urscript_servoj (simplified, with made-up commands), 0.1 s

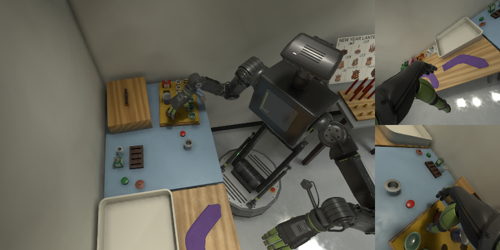R joints -12 20 37 133 34 -94 -6, 325 -404 131, 0 -2 -100, 99 -13 1, 78, tips 15 0 125, 24 93 125, 6 93 125, -10 40 66, -22 39 59. L joints 47 69 -16 117 78 -91 17, 435 338 344, -1 1 -100, -96 29 1, 96, tips 15 12 123, 21 -106 124, 4 -106 125, -13 -107 122, -28 -104 102. Torso joints 461. Base. Camera 773 257 1236, -33 -43 -84, -80 60 0
right: servoj([-0.2059, 0.3422, 0.6454, 2.3226, 0.5972, -1.6347, -0.1010])
right: rq_move(48)
right: set_thumb([0.015, 0.000, 0.125])
right: set_index([0.024, 0.093, 0.125])
right: set_middle([0.006, 0.093, 0.125])
right: set_ring([-0.010, 0.040, 0.066])
right: set_little([-0.022, 0.039, 0.059])
left: servoj([0.8176, 1.1992, -0.2802, 2.0363, 1.3572, -1.5890, 0.3041])
left: rq_move(0)
left: set_thumb([0.015, 0.012, 0.123])
left: set_index([0.021, -0.106, 0.124])
left: set_middle([0.004, -0.106, 0.125])
left: set_ring([-0.013, -0.107, 0.122])
left: set_little([-0.028, -0.104, 0.102])
set_torso([0.461])
set_base([0.000, 0.000, 0.0000])

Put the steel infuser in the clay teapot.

right: servoj([-0.1551, 0.3058, 0.4536, 2.3588, 0.5088, -1.6464, -0.0612])
right: rq_move(46)
right: set_little([-0.021, 0.039, 0.059])
left: servoj([0.8147, 1.2003, -0.2792, 2.0368, 1.3572, -1.5868, 0.3039])
